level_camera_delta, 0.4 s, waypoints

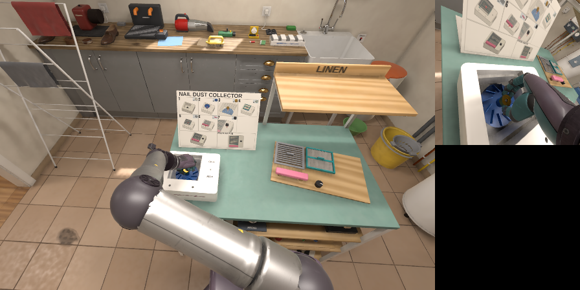R -145 791 512, 0 100 0, 73 0 68, 18, tips 9 30 123, 24 63 125, 6 64 124, -10 41 57, -22 41 52. Base. Camera 846, 0 76 64, 100 0 0

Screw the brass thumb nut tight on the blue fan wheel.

R502500499500515501485t511517495i498492497m500494498r500502498l500501499 B500500500
